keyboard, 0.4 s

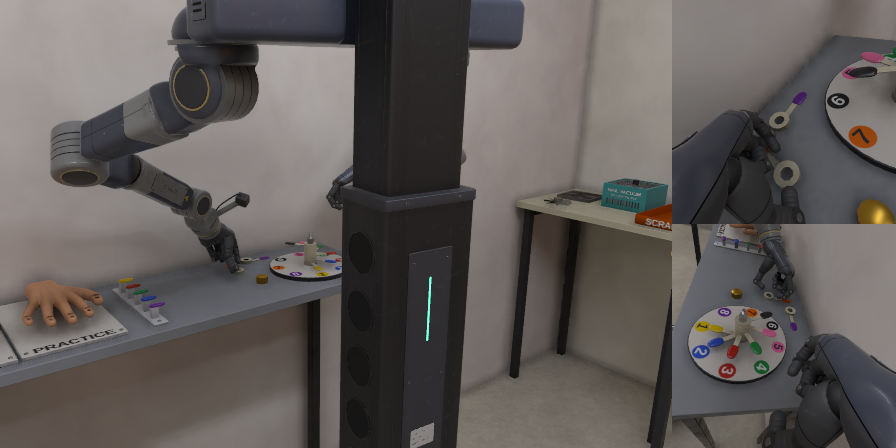R 42 378 1558, 8 94 -33, -98 1 -22, 26, tips 16 19 107, 16 75 107, 6 44 74, -10 41 66, -21 39 60. L -228 480 1384, 35 94 2, 8 0 -100, 25, tips 16 -19 106, 16 -75 108, 6 -43 74, -10 -40 66, -21 -40 59. Base. Camera 1213, 0 26 97, 100 -1 0

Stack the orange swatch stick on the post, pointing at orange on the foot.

R> a1 s1 L> a1 s1
